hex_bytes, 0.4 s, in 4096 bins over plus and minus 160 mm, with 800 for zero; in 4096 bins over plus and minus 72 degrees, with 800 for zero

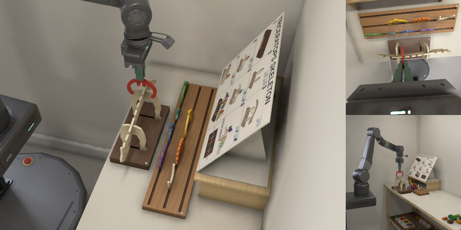R -91 831 860, 0 100 0, -25 0 -97, 5. Camera 1072, 0 76 65, 100 0 0

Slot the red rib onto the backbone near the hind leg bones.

8017F8942800800800FF4
